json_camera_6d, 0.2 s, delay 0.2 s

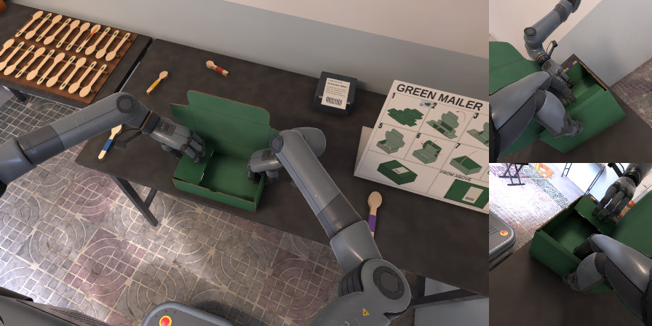R 52 51 933, 5 53 85, -97 -18 17, 3, tips 16 36 122, 24 55 122, 6 55 124, -13 54 120. L -156 -14 922, 34 53 78, -89 -10 45, 41, tips 16 -12 124, 25 -69 125, 6 -71 124, -14 -64 121. Base. Camera 1659, 0 -47 -88
{"right": {"position": [0.052, 0.051, 0.933], "rotation": [-0.240, 0.828, -0.507, -0.969, -0.176, 0.171], "gripper": 0.003, "thumb": [0.016, 0.036, 0.122], "index": [0.024, 0.055, 0.122], "middle": [0.006, 0.055, 0.124], "ring": [-0.013, 0.054, 0.120]}, "left": {"position": [-0.156, -0.014, 0.922], "rotation": [-0.315, 0.844, -0.434, -0.888, -0.101, 0.449], "gripper": 0.041, "thumb": [0.016, -0.012, 0.124], "index": [0.025, -0.069, 0.125], "middle": [0.006, -0.071, 0.124], "ring": [-0.014, -0.064, 0.121]}, "base": [0.000, 0.000, 0.000]}

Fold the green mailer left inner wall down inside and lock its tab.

{"right": {"position": [0.052, 0.052, 0.937], "rotation": [-0.241, 0.827, -0.508, -0.969, -0.178, 0.170], "gripper": 0.000, "thumb": [0.021, 0.067, 0.107], "index": [0.023, 0.037, 0.113], "middle": [0.006, 0.050, 0.121], "ring": [-0.013, 0.049, 0.118]}, "left": {"position": [-0.150, -0.007, 0.934], "rotation": [-0.316, 0.840, -0.440, -0.947, -0.253, 0.198], "gripper": 0.026, "thumb": [0.017, -0.016, 0.124], "index": [0.025, -0.068, 0.125], "middle": [0.006, -0.071, 0.125], "ring": [-0.014, -0.065, 0.121]}, "base": [0.000, 0.000, 0.000]}
